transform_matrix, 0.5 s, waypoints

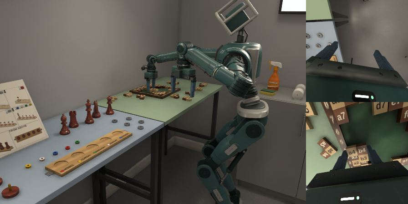R 612 -146 852, 0 0 -100, -25 -97 0, 58. L 266 439 1013, 0 1 -100, -86 50 0, 110. Base. Camera 23 1690 1373, 28 -91 -31, -95 -30 2
right matrix: 0.968 -0.249 -0.003 0.612 -0.249 -0.968 0.004 -0.146 -0.004 -0.003 -1.000 0.852; gripper: 0.058
left matrix: -0.503 -0.864 -0.001 0.266 -0.864 0.503 0.007 0.439 -0.006 0.004 -1.000 1.013; gripper: 0.110
base: 0.000 0.000 0.000

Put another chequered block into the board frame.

right matrix: 0.969 -0.249 -0.002 0.611 -0.249 -0.969 0.004 -0.146 -0.003 -0.003 -1.000 0.845; gripper: 0.047
